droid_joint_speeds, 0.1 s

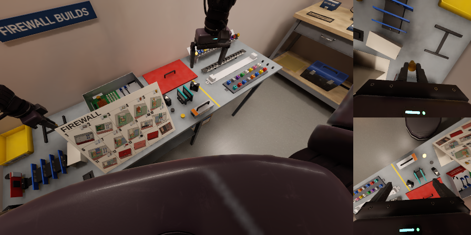R joints 135 27 -132 88 -74 39 142, 535 -202 339, 0 0 -100, 0 100 0, 110. L joints 100 74 -110 78 -81 5 43, 457 519 154, 0 0 -100, 78 63 0, 20. Torso joints 812. Base. Camera 120 -8 665, 48 -8 -87, -17 -99 0

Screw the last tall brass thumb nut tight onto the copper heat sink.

[0.02, 0.01, 0.01, 0.02, -0.01, 0.00, 0.01, 0.00, 0.37, -0.55, -0.62, 0.00, 0.31, 0.31, 1.90, 0.91, -0.004, 0.000, 0.000, 0.00]
